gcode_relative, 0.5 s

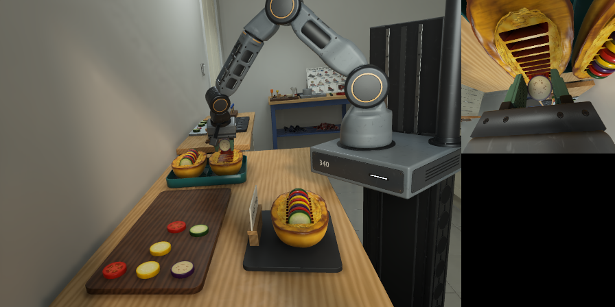R 281 -416 955, -24 -32 -92, 79 -61 1, 44. Base. Camera 902 586 1253, -52 -81 -27, -82 56 -10

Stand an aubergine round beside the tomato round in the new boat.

G91 G1 X-5.9 Y-3.7 Z-6.3 A-0.4 B0.2 C0.1 S42.2
